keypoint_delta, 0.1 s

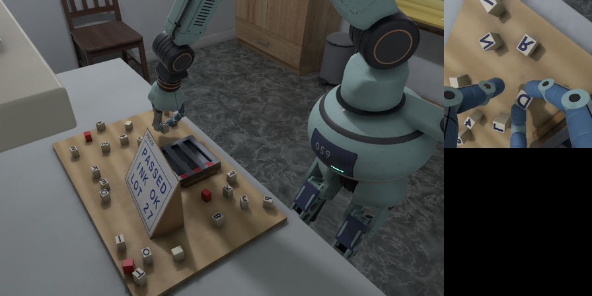R -167 567 831, -23 94 26, 61 35 -71, 26, tips 0 -25 146, 15 9 147, -16 10 147. Base. Camera 1429, 0 62 78, 100 0 0

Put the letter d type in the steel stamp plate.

R497491495526515482492499491t500500500i492500497m508499497 B500500500
